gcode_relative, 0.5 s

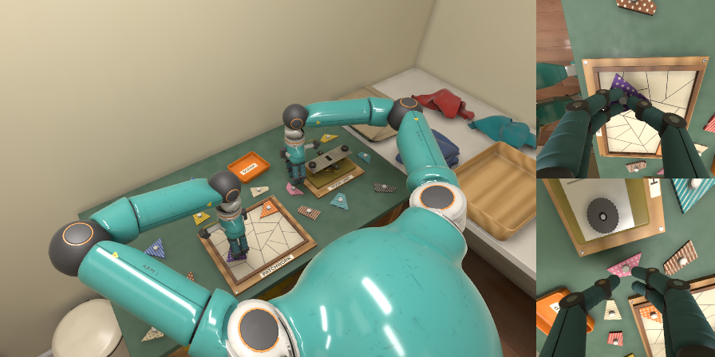R 510 -183 62, -6 1 -100, -97 22 6, 15, tips 0 -16 145, 12 16 146, -12 16 146. L 379 113 82, -5 0 -100, 100 -8 -5, 4, tips 0 10 145, 12 -11 147, -12 -10 146. Base. Camera -82 312 882, 57 -38 -73, -56 -83 -1

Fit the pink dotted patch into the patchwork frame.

T2 G91 G1 X-19.3 Y-126.3 Z-9.3 A-0.2 B0.1 C18.9 S0.0
